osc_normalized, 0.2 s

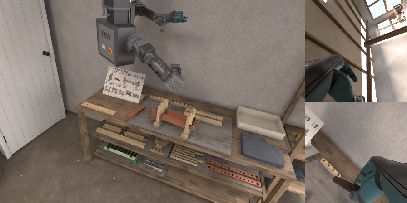R 410 -207 1085, 1 -1 -100, 71 70 0, 3, tips 16 35 124, 16 61 125, 7 45 62, -10 43 56. L 391 -264 1631, 69 -72 1, 64 61 -47, 22, tips 16 -21 124, 15 -72 125, 7 -43 74, -10 -40 66. Base. Camera -658 -1253 1811, 55 65 -52, 80 -60 9

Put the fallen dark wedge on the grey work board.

[0.000, 0.000, 0.000, 0.000, 0.000, 0.000, 1.00, 0.000, 0.000, 0.000, 0.000, 0.000, 0.000, 0.000, 0.000, 0.000, 0.000, 0.000, 0.000, 0.000, 0.000, 0.000, 0.000, 0.000, 0.000, 0.55, 0.000, 0.000, 0.000, 0.000, 0.000, 0.000, 0.000, 0.000, 0.000, 0.000, 0.000, 0.000, 0.069, -0.115, 0.038]
